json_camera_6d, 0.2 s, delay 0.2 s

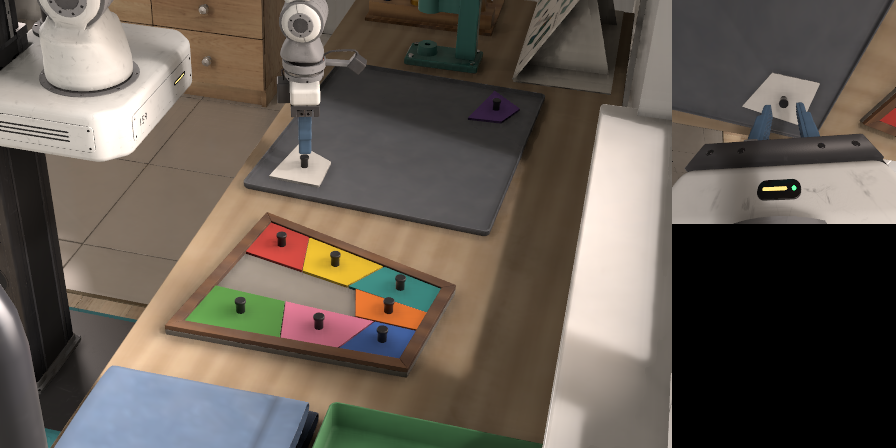R -53 -141 1856, -1 83 55, 5 55 -83, 34. Base. Camera 984, 1 -83 -56
{"arm": {"position": [-0.053, -0.141, 1.856], "rotation": [0.999, -0.020, 0.049, 0.052, 0.555, -0.830], "gripper": 0.034}, "base": [0.000, 0.000, 0.000]}

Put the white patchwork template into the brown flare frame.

{"arm": {"position": [-0.053, -0.136, 1.860], "rotation": [0.999, -0.019, 0.046, 0.049, 0.558, -0.828], "gripper": 0.034}, "base": [0.000, 0.000, 0.000]}
